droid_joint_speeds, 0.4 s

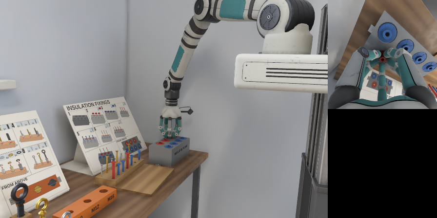R joints 41 70 75 0 35 -108, 518 -403 95, 0 0 -100, 39 92 0, 24, tips 0 -19 146, 18 -6 146, 12 16 146, -13 16 146, -18 -6 146. Torso joints 864. Base. Camera 99 858 432, 34 -93 -15, -94 -35 3

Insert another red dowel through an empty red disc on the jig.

[-0.01, -0.15, 0.12, 0.00, 0.02, 0.01, 0.83, 0.000, 0.000, 0.000, 0.000, 0.000, 0.000, 0.000, 0.000, 0.000, 0.000, 0.000, 0.000, -0.002, 0.000, 0.001, 0.000, 0.000, 0.000, 0.000]
